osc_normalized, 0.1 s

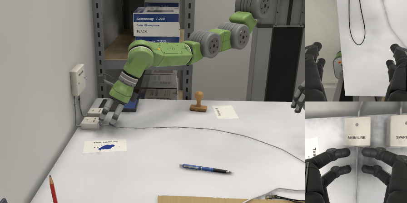R 550 -742 20, 15 -46 -88, -99 -5 -14, 18, tips 18 -17 130, 18 17 130, -18 17 130, -18 -17 130. L 628 -89 120, 0 0 -100, 0 -100 0, 126, tips 18 74 147, 18 -74 147, -18 -74 147, -18 74 147. Camera 1592 -513 494, -93 -7 -36, -7 100 0

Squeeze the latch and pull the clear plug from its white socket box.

[0.000, 0.002, -0.017, 0.000, 0.000, 0.000, 0.71, 0.000, 0.000, 0.000, 0.000, 0.000, 0.000, 0.000, 0.000, 0.000, 0.000, 0.000, 0.000, 0.000, 0.000, 0.000, 0.000, 0.000, 0.000, -1.00, 0.000, 0.000, 0.000, 0.000, 0.000, 0.000, 0.000, 0.000, 0.000, 0.000, 0.000, 0.000]
